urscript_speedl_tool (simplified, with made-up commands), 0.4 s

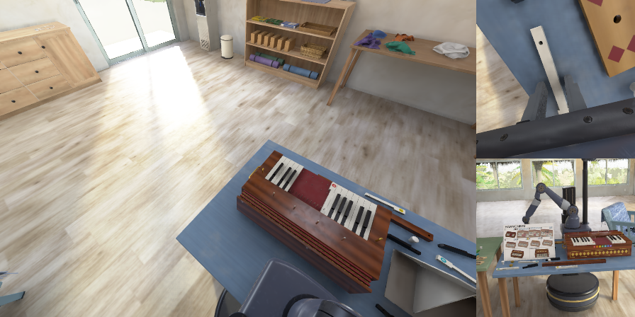R 543 758 -368, 0 100 0, 74 0 68, 28. Base. Camera 775, 0 78 63, 100 0 0

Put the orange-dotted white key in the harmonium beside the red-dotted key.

speedl(in_tool([0.000, 0.001, -0.001, 0.00, 0.00, 0.00]), a=5)
rq_move(255)
set_base([0.000, 0.000, 0.000])
